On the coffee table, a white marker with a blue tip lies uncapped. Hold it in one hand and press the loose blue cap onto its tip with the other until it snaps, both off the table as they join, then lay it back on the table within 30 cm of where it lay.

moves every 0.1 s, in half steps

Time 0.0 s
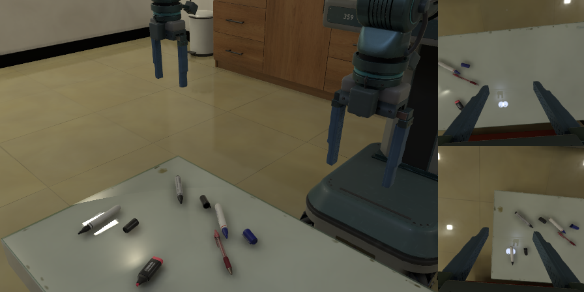C528 R469583489500600500571500430080e491520501 L551583383500600500572500430080e569520402

R502496500500500500460 L502496500500500500460
R506496494498496500460 L496496506502494502460
R511496483494490498460 L489496515504486506460
R518496473490484499500 L480496524507478508500
R525494462486480499461 L474494530509472509500
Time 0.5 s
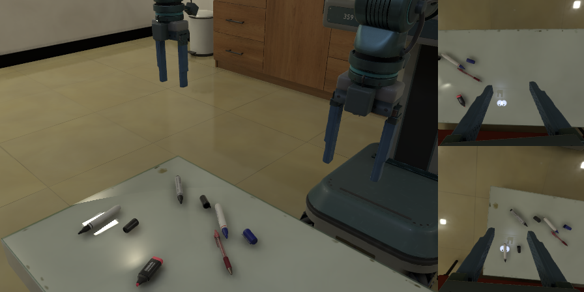C528 R472583485501600495577496436051e493520500 L548583387496600503579505439059e569520403

R529494456484478499500 L470494534513468511473
R529492456484478499500 L470492534513466511500
R527492456486478501500 L470492534513466511500
R527492458484478501500 L471490536515466509500
R527490456484476501500 L470490534515466509500
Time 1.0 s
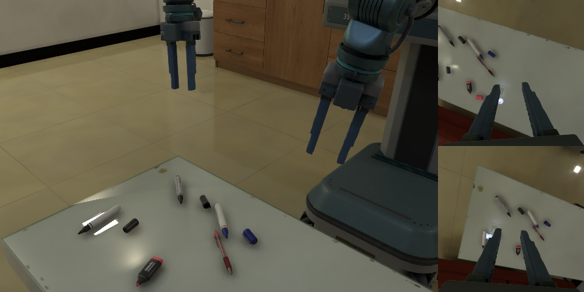C528 R478582473503598481588489454034e498520497 L540582396485598512593519468039e568520406

R527488458484476501500 L470488534515468509500
R529488456484478503500 L470486534517468509500
R529488458484478503500 L470486534519468507500
R527486456484478503500 L470486534519468507500
R527486456482478503500 L470486534519468507500
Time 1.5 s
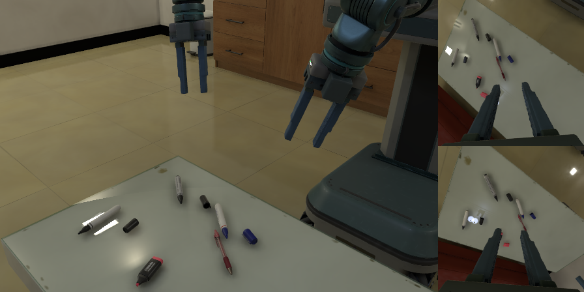C528 R485580461505595469596486475034e502520495 L532580405474594521596527499039e567520409

R527484456482478505500 L470484534518468505500
R529484458482478505500 L470482534520468504500
R527482458482478507500 L471480536520470504500
R527482458482480507500 L470480534520470504500
R527482456482480507500 L470480534522470504500
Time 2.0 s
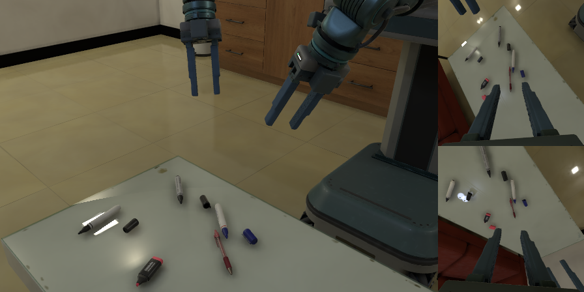C528 R492577450507589456599490496034e507520492 L524576413463588529591528531039e566520413

R529482456484480507500 L470480534522470502500
R527480456484480507500 L470478534522472502500
R527478458483480509500 L470476534524472502500
R525480462483482509500 L474478530522474502500
R522482468486486507500 L478482526518480501500
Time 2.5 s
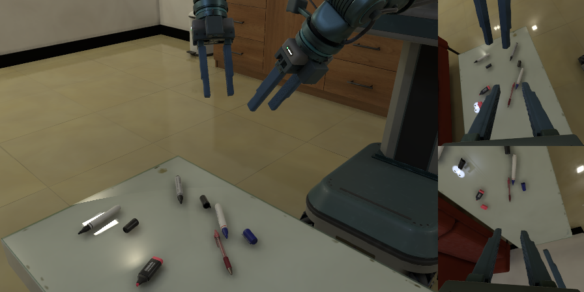C528 R498573439509583445599498514034e512520488 L516571422454581536579520558039e565520416

R514486479490490505500 L485486519512488501500
L495492508506494502500
hold
L502496500
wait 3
R502496502
hold
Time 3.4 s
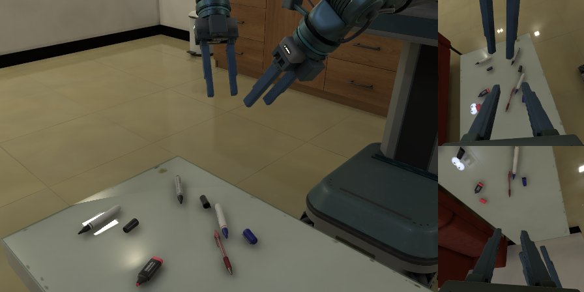C528 R500572437510582443599500517034e513520488 L515570423452580537577517562039e564520417

hold
hold
R502500500 L500500502
R502506500 L500506502
R502514500e498518500 L502514502e498518498
R500522502e498526500 L502522500e498526498
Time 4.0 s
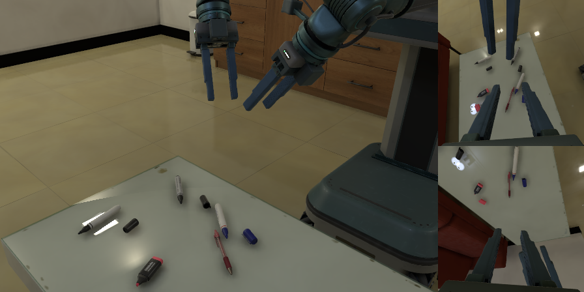C528 R500574437510581443599500517034e513522488 L515573424452580537577517562039e565522417

R500532502e498536500 L502532500e498536498
R500540502e498542498 L500542500e496542498
R502548500e500546496 L502548502e494546500
R502554500e499546492 L502554502e492546503
R502556500e499546492 L502556502e492546503
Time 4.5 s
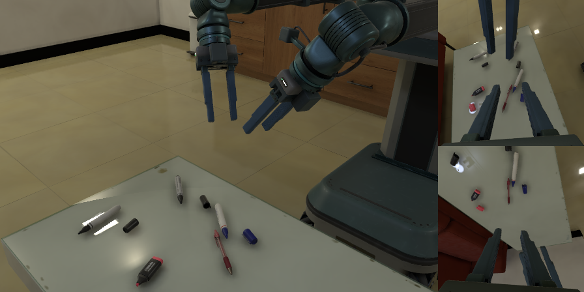C528 R500586437510582444599500517034e513533487 L515585424453580536577517561039e564533418

R502550502e500546496 L500552500502500502500e494546498
R502550500e500546498 L500550500e496546498
R500550500e498546498 L502550500e498546498
R500548500e498546498 L502548500e498546500
R502548502e498546500 L502548500e498546498
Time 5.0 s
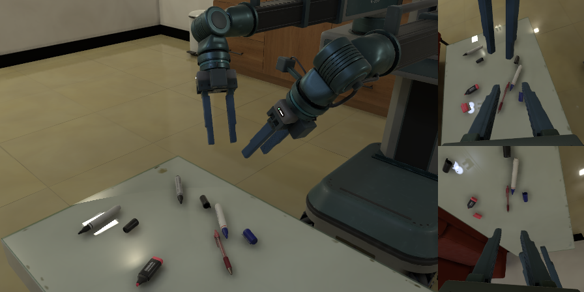C528 R500599437510582444599500517034e513546487 L515598423453581537577517561039e564546418

R502548502e500546498 L500548500e498546500
R500550500e498546498 L500550502e498546500
R500550500e498546498 L500550502e498546500
R502550500e500546498 L502550502e498546500
R502548502e500546498 L502548500e498546498
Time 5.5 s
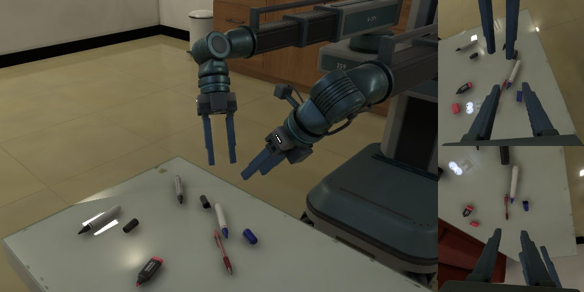C528 R500611437510583444599500517034e514558487 L515610424453581537577517561039e564558418

R500552502e500546498 L502552500e498546500
R500550502e498546498 L502550500e498546500
R502548500e500546498 L500548500e498546500
R502548500e500546498 L500550500e498546498
R500550500e498546498 L500550500e498546500
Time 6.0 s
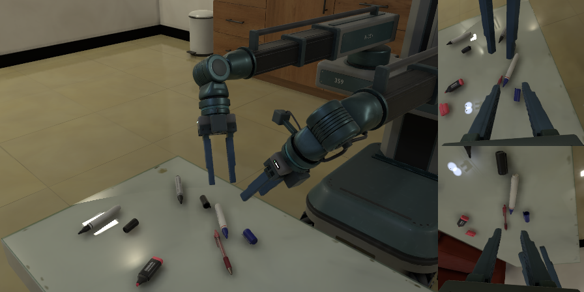C528 R500624437510582444599500517034e514571487 L515623423454581536577517561039e564571417

R500552500e498546496 L502552502e498546500
R500550500e500546498 L502550502e498546500
R502548502e500546500 L502548502e500546500
R502548502e500546500 L500548500e498546498
R500544500e498546502 L500544500e500546498
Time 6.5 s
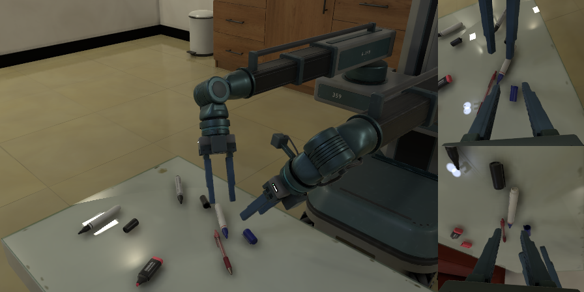C528 R500636437510582444599500517034e514583487 L515635424453581537577517561039e564583418

R500538500e496546504 L500538500e504546496
R500528502e498536504 L502528500e504536496
R502516502e500522502 L502516500e500522498
R500504500 L500504502
hold
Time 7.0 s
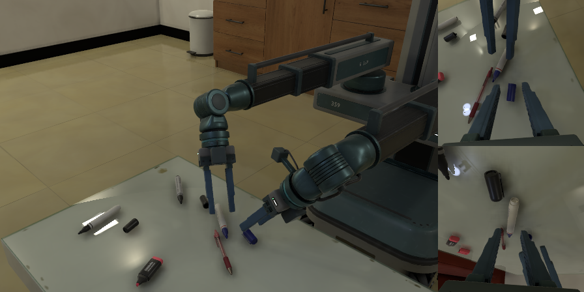C528 R500642437510582443599500517034e513591488 L515641424452580537577517562039e564591417

hold
hold
R502504504506500502500 L502506494496500494500
R502514504512502503500 L501516488491498489500
R502520504520502503500 L499522490487498483500
R500522502522500504500 L500524494485498481500
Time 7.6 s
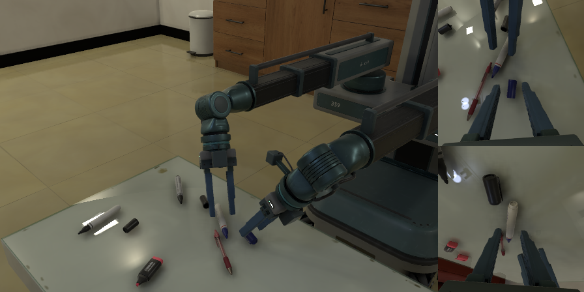C528 R500645438508586450599500516034e514591484 L515644422458585533578515561039e561591418

R500518502522500504500 L500522498485500481500
R500516502518500505500 L500516498487500483500
R500506502512500503500 L500508498
L500500500
hold
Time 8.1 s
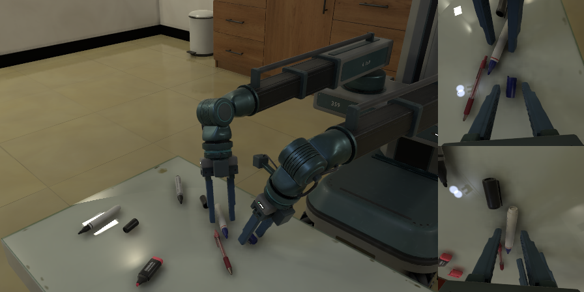C528 R500649438506592462599500516034e515591478 L515648421468591525579511561039e555591422

R500498500500500500466 L500498500500500500461
hold
hold
hold
hold
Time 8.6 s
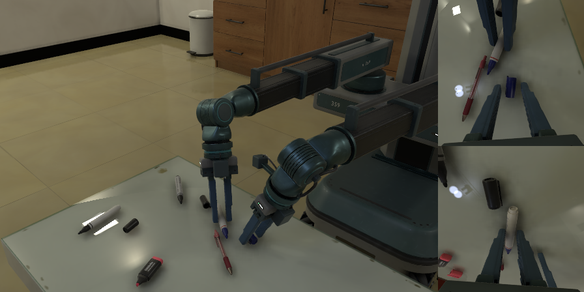C528 R500649438506592462599500516015e515591478 L515649421469592525579511561028e555591421

R502496500
L500496502
hold
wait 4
R500486500e498490500 L500486500e500490500
R500470500e498472500 L500470500e500472500
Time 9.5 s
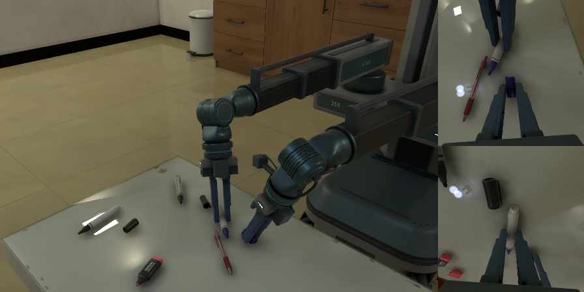C528 R500649438506592462599500516014e515590478 L515648421468591525579511561017e555590422

R502452500e498460502 L502452500e502460498
R502444500e500454502 L502444502e502454498
R502446500e500452500 L502446502e500452500
R500458500e498460498 L500458500e498460500
R500476500e498480498 L500476500e498480500
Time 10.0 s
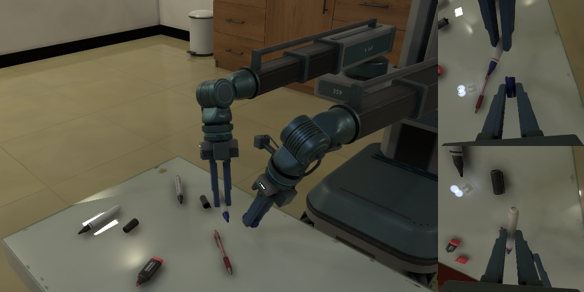C528 R500637438506592462599500516014e515579478 L515637421468591525579511561017e555579422

hold
hold
hold
hold
R504492500496498506500 L498494494498508506500
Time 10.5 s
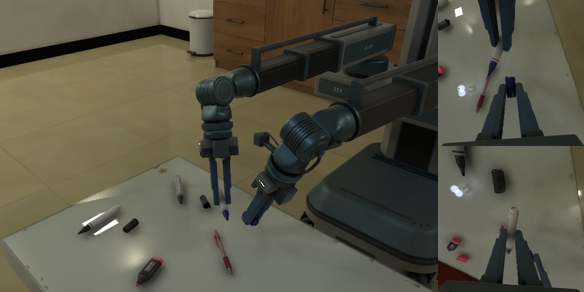C528 R500637438506592462599500516014e515578477 L515636421468591525579511560017e555578422

R508490499493494515500 L495490486495518510500
R514488497490492521500 L492488479493526517500
R514486495490492527500 L490486475491530519500
R514484495492492531500 L490484473492532521500
R514484495494492533500 L490484475490530521500
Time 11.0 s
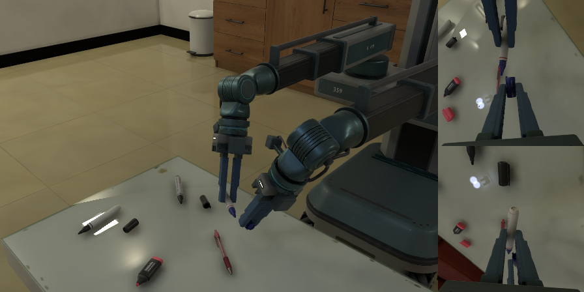C528 R503634437489589455595523522014e526578481 L512634415461588528588528538017e556578415

R512484495496494528500 L490486479489526519500
R510486497500494524500 L495488482491520515500
L497492490497512508500
R504494500
hold
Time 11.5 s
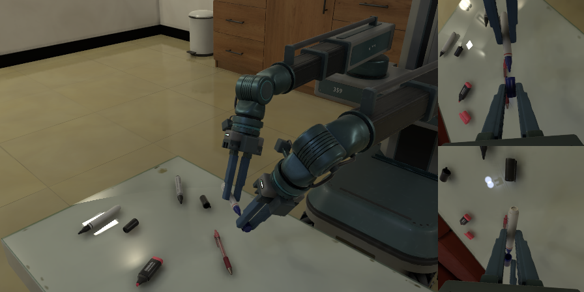C528 R504633436478586454590536525014e535578482 L511632412457585529589537525017e557578411

R502496500500500500500
hold
hold
L498496506
R500494502 L497498512500500500500
L493498519
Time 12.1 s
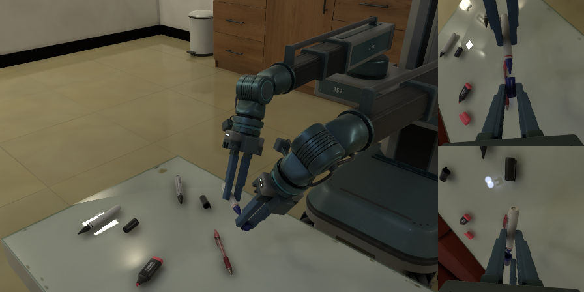C528 R504633436478586454590536525014e535578482 L510632413457585529590537525017e557578412

R500494502500502502500 L494498521
L494496523500500500500
R502496500500500500500 L496496522
L496496520
L497498514
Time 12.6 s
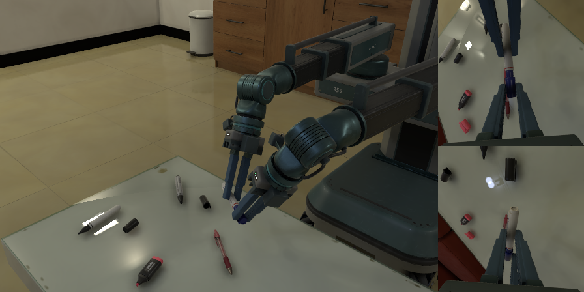C528 R504632436478586454590537525014e536578482 L509632419457586529590536525017e556578417

L499498508
hold
hold
hold
L498496504
L499496510
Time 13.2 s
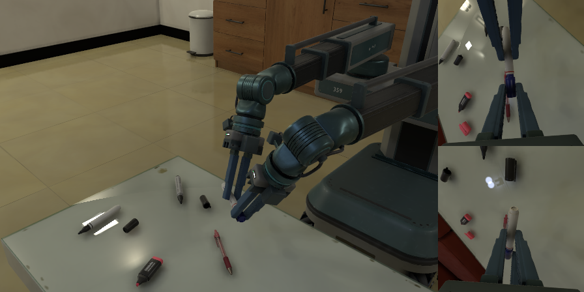C528 R504632436478586454590537525014e536578482 L508632420457586529590536525017e555578418

R504496496498500500500 L497496514
R506494494498498500500 L497494516502502502500
R509494489496498498500 L495494518
R511492485494496498500 L492492525504504502500
R513492481 L490492527506504502500
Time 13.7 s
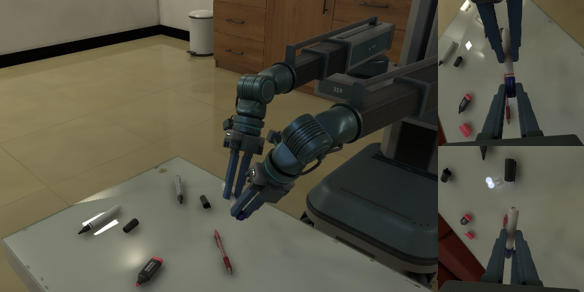C528 R504632436477586454589537525014e536578482 L508632421457586529590537525017e555578420

R514490477 L490490529
L490490529
R514490477492494497500
hold
hold
R510492479494496498500 L490492523
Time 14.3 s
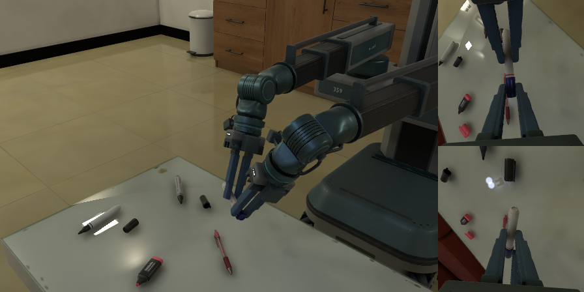C528 R505632436477586454590537525014e536578482 L508632422457586529590536525017e555578420

R509492483 L491492519504502502500
R505494490496498498500 L495494510502502502500
R502496496498498498500 L498496504500500502500
R498496500500498500500 L500496500500500500500
R496496502500500500500 L502496496
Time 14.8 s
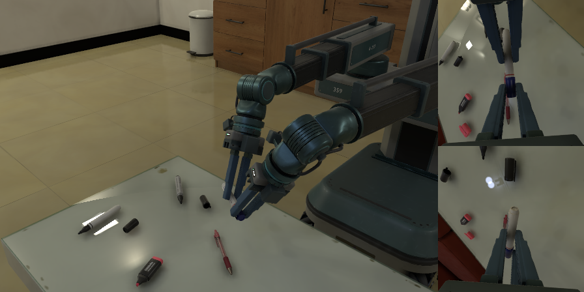C528 R504632436478586454590537525014e536578482 L508632421457586528590537525017e555578420

R498496504 L502496494500500500500
R498498504
L504498496
hold
L504498496498500500521
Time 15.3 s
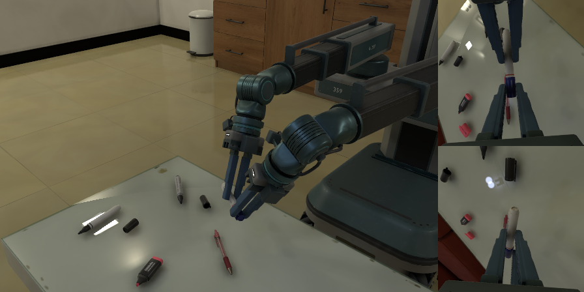C528 R504633436478586454590537525014e536578482 L508632421457586529590536525017e555578419

hold
hold
hold
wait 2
L502496498
L505496488
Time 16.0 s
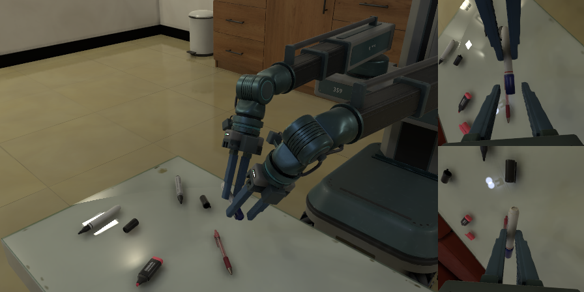C528 R504633436477586454590537524014e535578483 L508633420457586528590537525038e555578419

R502496498 L508494475
R502496498500500496500 L509492465502500502500
R502498498497498490500 L511490463502500504500
R502502500496498478500 L512486471505500508500
R504502500498498468500 L513480483507500512500
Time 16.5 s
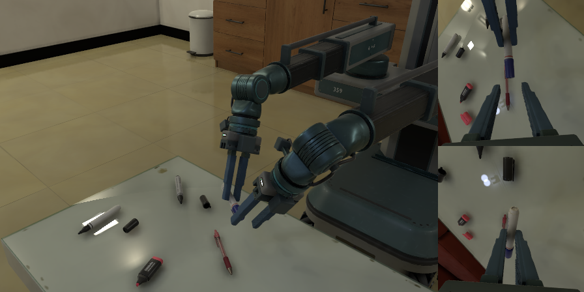C528 R504633436485587453592530525014e532578483 L511631413455584530589539526038e558578411

R502504500501498464500 L513476489509500513500
R502504500505498466500 L513474489509500515500
R500502500508498471500 L511476491509500513500
R502500502508498477500 L508478493507500512500
R502500502505500486500
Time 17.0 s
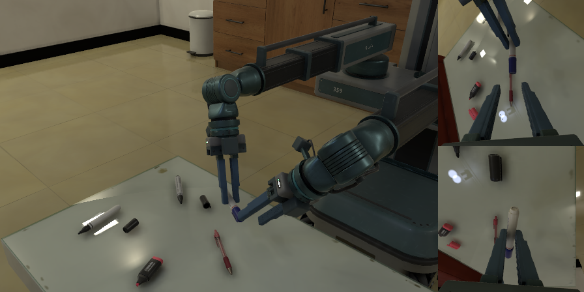C528 R504635436510589456596502527014e517578479 L513626410446576536584546529038e566578406

L502492500
R500496502500500500500
hold
hold
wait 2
L500496502502502500500
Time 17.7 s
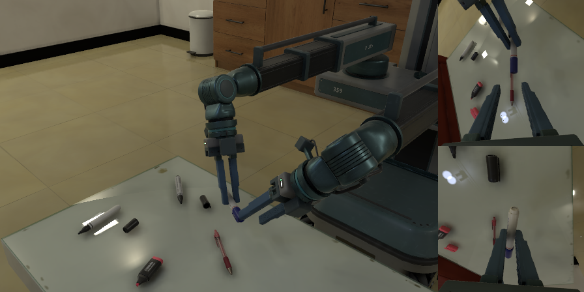C528 R505635436512590457596500527014e516578479 L514626410445575536583547529038e567578405

hold
L502496500500500500500
L502496500
hold
R500502500 L500500500
